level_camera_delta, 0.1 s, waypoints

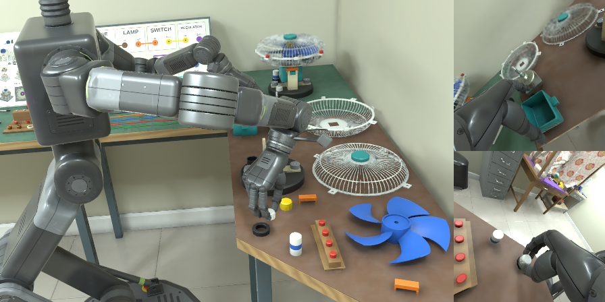R 49 628 882, 0 100 0, -70 0 -71, 16, tips 15 29 124, 24 61 126, 7 60 125, -10 40 60, -21 40 54. L 12 608 1429, 0 100 0, -100 0 2, 96, tips 16 11 123, 24 -104 125, 7 -105 125, -10 -40 66, -21 -39 60. Camera 688, -3 47 88, 100 7 0

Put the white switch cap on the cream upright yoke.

R460480590500494501486t501513496i499493498m500494498r500501497l500501498 L500501500500500500500t500500500i500499500m500500500r500499498l500500500
